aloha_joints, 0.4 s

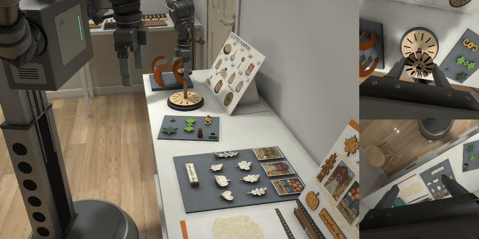R joints 150 40 -134 109 -78 40 146, 453 -358 443, 0 0 -100, 0 100 0, 110. L joints 106 48 -122 108 -68 4 -17, 487 367 163, 0 0 -100, 27 -96 -1, 66. Torso joints 789. Base. Camera 708 -1208 783, -14 87 -48, 99 14 -2
[1.853, 0.838, -2.135, 1.883, -1.186, 0.073, -0.295, 0.60, 2.623, 0.701, -2.335, 1.908, -1.357, 0.703, 2.550, 1.00, 0.789, 0.000, 0.000, 0.000]

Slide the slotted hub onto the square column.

[1.791, 0.831, -2.146, 1.861, -1.140, 0.026, -0.307, 0.51, 2.624, 0.702, -2.335, 1.909, -1.358, 0.704, 2.549, 1.00, 0.789, 0.000, 0.000, 0.000]
